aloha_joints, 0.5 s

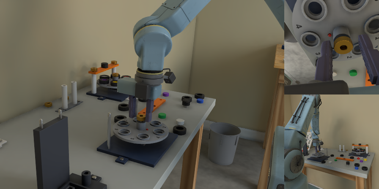R joints -13 34 23 106 -32 50 -56, 489 248 82, 1 0 -100, 100 0 1, 34. Torso joints 506. Base. Camera 224 867 367, 39 -86 -32, -90 -43 5
[-0.231, 0.597, 0.407, 1.848, -0.564, 0.880, -0.981, 0.48, 0.506, 0.000, 0.000, 0.000]

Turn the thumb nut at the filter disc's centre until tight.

[-0.033, 0.656, 0.655, 1.846, -0.794, 0.951, -1.952, 0.48, 0.506, 0.000, 0.000, 0.000]
